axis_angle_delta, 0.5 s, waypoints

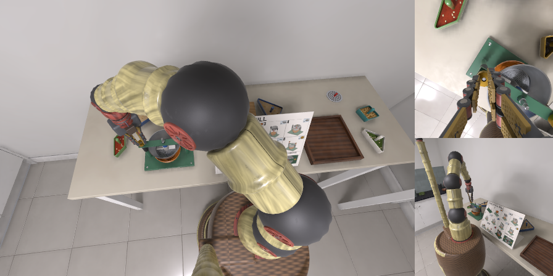R 394 464 190, 0 0 -100, 62 -79 0, 14. Camera 38 193 873, 46 -3 -89, -5 -100 0

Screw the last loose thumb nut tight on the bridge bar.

position: -0.2 -0.2 -1.7; rotation: 0.00 0.01 -1.00 22.6; gripper: 1.4
